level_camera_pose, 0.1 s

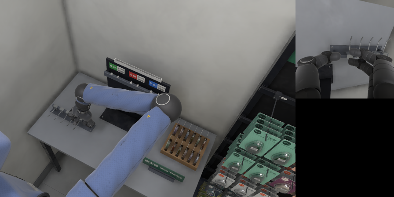R -271 1426 799, -16 98 14, -88 -21 42, 20, tips 0 -22 159, 15 20 160, -15 20 160. Base. Camera 1533, 6 82 56, 100 -8 0
R432856450484598514412479542020t500500500i500500500m500500500 B500500500

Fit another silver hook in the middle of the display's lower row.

R424860451482597514412478542020
